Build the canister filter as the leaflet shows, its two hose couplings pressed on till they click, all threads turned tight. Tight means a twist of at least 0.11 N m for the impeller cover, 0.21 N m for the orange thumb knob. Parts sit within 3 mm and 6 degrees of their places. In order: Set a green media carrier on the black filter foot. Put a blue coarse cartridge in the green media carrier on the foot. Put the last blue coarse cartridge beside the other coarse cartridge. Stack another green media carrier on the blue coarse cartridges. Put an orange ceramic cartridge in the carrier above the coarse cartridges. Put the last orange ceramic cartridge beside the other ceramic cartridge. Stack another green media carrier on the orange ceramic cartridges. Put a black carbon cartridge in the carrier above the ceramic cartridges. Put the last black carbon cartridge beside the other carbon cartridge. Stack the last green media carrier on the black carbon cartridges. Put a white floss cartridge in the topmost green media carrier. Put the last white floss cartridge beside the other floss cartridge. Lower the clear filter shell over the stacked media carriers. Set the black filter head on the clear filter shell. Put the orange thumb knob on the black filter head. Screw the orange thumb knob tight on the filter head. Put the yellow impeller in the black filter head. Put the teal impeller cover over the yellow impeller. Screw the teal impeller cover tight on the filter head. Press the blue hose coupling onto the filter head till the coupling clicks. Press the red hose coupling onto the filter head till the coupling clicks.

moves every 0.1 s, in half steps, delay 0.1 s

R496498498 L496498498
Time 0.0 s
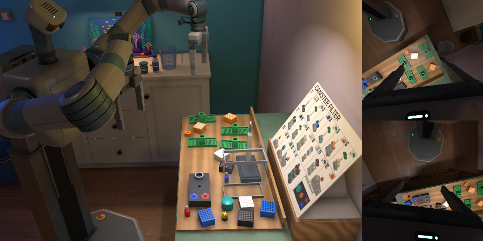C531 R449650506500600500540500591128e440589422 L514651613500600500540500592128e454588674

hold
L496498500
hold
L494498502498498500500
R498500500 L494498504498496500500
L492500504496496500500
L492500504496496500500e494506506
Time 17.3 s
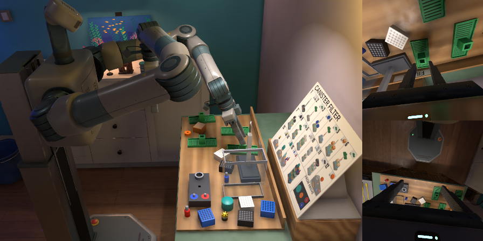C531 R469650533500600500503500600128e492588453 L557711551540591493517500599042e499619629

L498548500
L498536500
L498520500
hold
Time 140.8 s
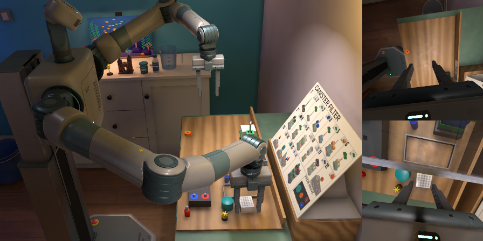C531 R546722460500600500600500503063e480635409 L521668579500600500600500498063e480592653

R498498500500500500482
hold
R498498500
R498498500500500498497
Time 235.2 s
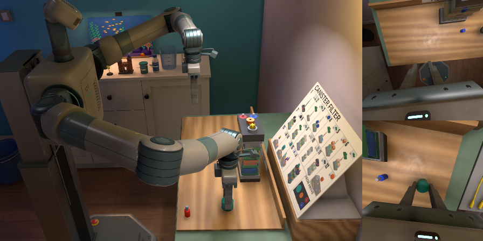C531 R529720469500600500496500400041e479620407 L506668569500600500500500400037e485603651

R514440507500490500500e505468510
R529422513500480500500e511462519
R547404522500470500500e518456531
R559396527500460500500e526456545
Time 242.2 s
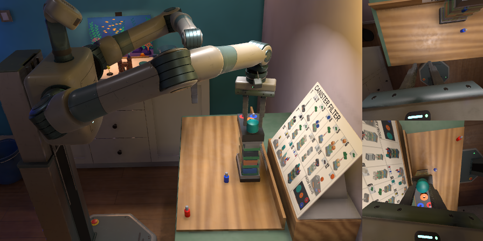C531 R555663506500600501404500529042e490583451 L506668569500600500500500400037e485603651

hold
hold
hold
R498502500500500500500
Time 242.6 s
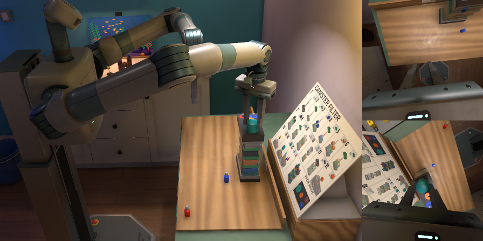C531 R555663506501600501421500561041e489580452 L506668569500600500500500400037e485603651

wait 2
R498502498500456500508
R498502498500412500500
R498500498500382500500
R498496498500374500500
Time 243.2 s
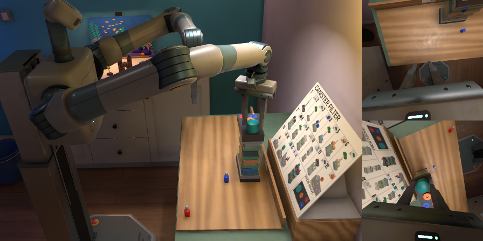C531 R556663506500600501409500542049e490582451 L506668569500600500500500400037e485603651

R496496500500372500500
R496496500500372500500e510526499
R496498498500370500500
R498498498500370498500
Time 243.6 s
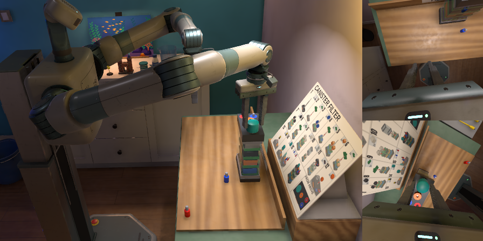C531 R556663506499600501403500477049e491587449 L506668569500600500500500400037e485603651

R498498498500370500500
R498498498500372500500
R496498498500372500500
R498498498502372500500
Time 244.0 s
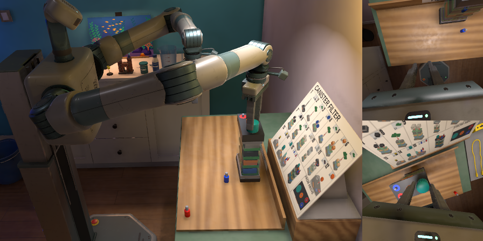C531 R555663506499600500456499410049e493591448 L506668569500600500500500400037e485603651

R498498498500372500500e506520502
R498498500500370500500
R498496500500370498500
R496498500500370500500
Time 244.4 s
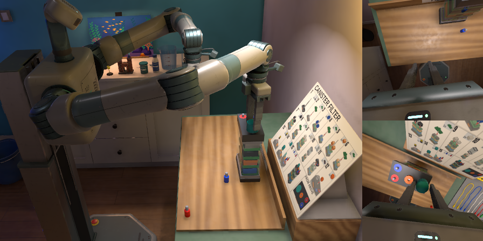C531 R556663505499600499531499405049e493594448 L506668569500600500500500400037e485603651

R498498498502372500500
R498500498500372500500
R498498498500372500500e504516502
R496498498500370500500
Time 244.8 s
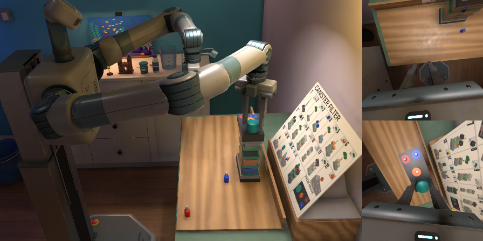C531 R556663506500600499589499454049e494597446 L506668569500600500500500400037e485603651

R496498498500370500500
R498498498500386500497
R498498498500458500496
R498498498500540500500
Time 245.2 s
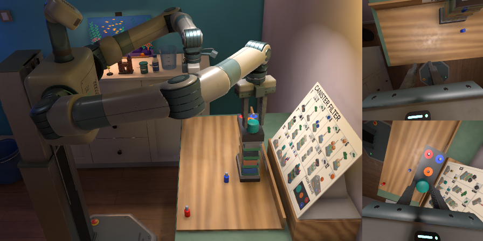C531 R555663506501600499598499521049e494599446 L506668569500600500500500400037e485603651

R498498500500600500497e501492510
R496498500500622500500
R498498500500628500497
R498498500500628500500
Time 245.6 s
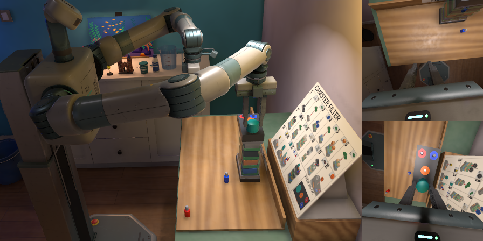C531 R555663505500600499599500490043e494598446 L506668569500600500500500400037e485603651

R498498500500630500500e499484512
R498498500500630500500
R498498500500630500500
R498498500500628498500
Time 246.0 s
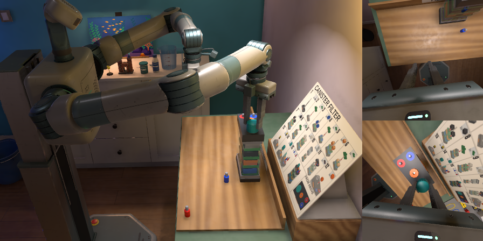C531 R555663506499600499564500423042e494595447 L506668569500600500500500400037e485603651

R498498500500628498500
R498498498500628500500
R500498498500630500500
R500498498500630500500e497480514
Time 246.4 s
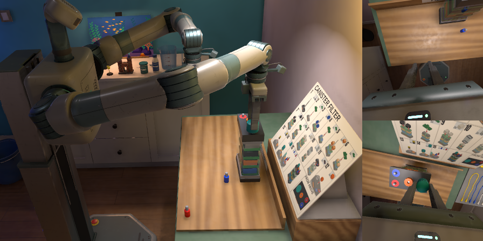C531 R555663506499600500491500400042e493592447 L506668569500600500500500400037e485603651

R500498498498630500500
R498498498498630500500
R498498498498628500500
R498498498500628500500
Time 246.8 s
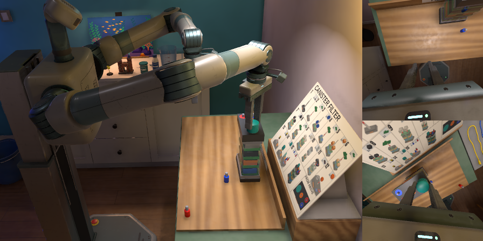C531 R555663506499600501430500428042e492588449 L506668569500600500500500400037e485603651

R498498498500628500500
R498498498498630500500
R498498498498630500500
R498498498498622500500
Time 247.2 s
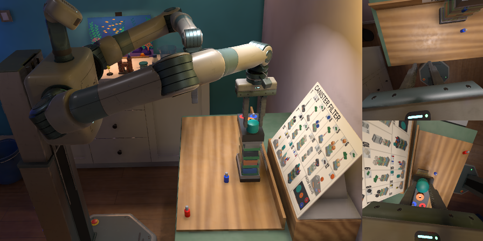C531 R555663506500600501400500508042e491584450 L506668569500600500500500400037e485603651

R498498498500586500500
hold
hold
R498498498500504500500
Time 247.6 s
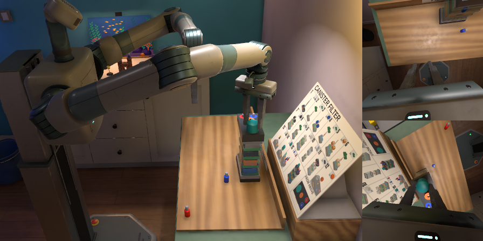C531 R555663506500600501420500560042e490581452 L506668569500600500500500400037e485603651

hold
hold
hold
R498498498500456500508
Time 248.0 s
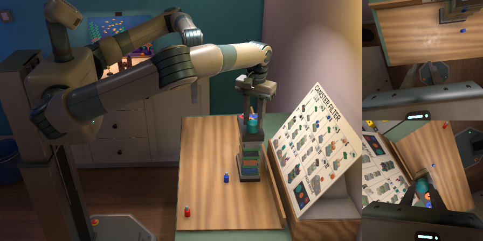C531 R556663506500600501421500561042e490581452 L506668569500600500500500400037e485603651

R498498498500412500500
R498498498500382500500e510526495
R496498498500374500500
R496498498500372500500
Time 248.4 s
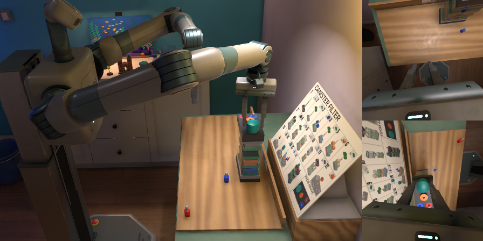C531 R556663506500600501401500516050e490584451 L506668569500600500500500400037e485603651

R496498500500372500500
R498498500500372500500
R498498498500370500500
R498498498502370500500
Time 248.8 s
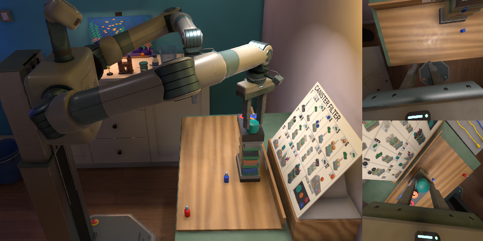C531 R555663506499600500413499450050e492588449 L506668569500600500500500400037e485603651

R498498498502370500500
R498498498502372500500
R496498498500372498500e506518500
R496498498500372498500
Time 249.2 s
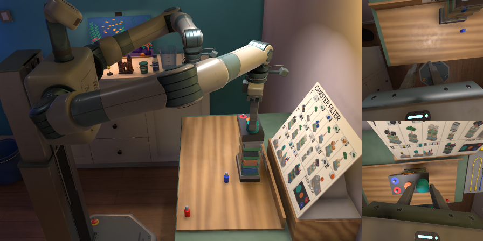C531 R556663506499600500483500401050e493592448 L506668569500600500500500400037e485603651

R496498500500370500500
R498498500500370500500
R498498498500372500500
R498498498500372500500
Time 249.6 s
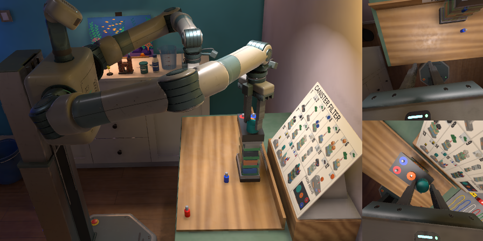C531 R555663506499600499549500413050e494595447 L506668569500600500500500400037e485603651

R498498498500372500500
R498498498500370500500e504514502
R498498500502370500500
R498496498500370500500
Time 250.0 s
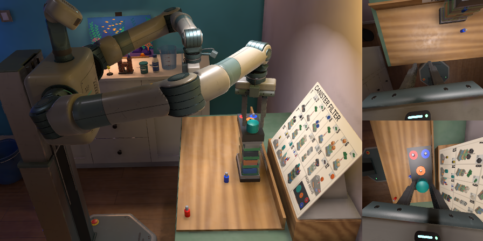C531 R556663506500600499598500482050e494598446 L506668569500600500500500400037e485603651

R498498498500386500497
R496498498500458500496
R496498498500540500500
R496498500500600500497
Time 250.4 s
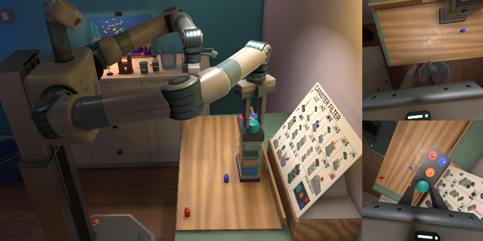C531 R556663505501600499595500532046e495599446 L506668569500600500500500400037e485603651

R498498500500622500500
R498498500500628500497e499486512
R498498498500628500500
R498498498500630500500
